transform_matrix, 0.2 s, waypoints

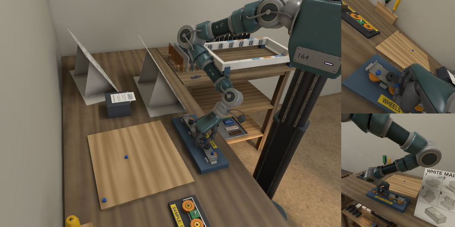R 285 -231 41, 1 1 -100, 87 -49 0, 1, tips 18 35 105, 18 58 108, 6 44 67, -10 40 59, -21 40 53. Base. Camera 968 118 754, -63 -49 -60, -64 77 4
matrix: 0.491 0.871 0.006 0.285 0.871 -0.492 0.006 -0.231 0.008 0.002 -1.000 0.041; gripper: 0.001; thumb: 0.018 0.035 0.105; index: 0.018 0.058 0.108; middle: 0.006 0.044 0.067; ring: -0.010 0.040 0.059; little: -0.021 0.040 0.053
base: 0.000 0.000 0.000

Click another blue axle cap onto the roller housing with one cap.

matrix: 0.492 0.871 -0.005 0.280 0.871 -0.492 0.003 -0.234 0.000 -0.006 -1.000 0.027; gripper: 0.000; thumb: 0.021 0.060 0.089; index: 0.024 0.032 0.088; middle: 0.006 0.044 0.065; ring: -0.010 0.041 0.058; little: -0.021 0.041 0.052
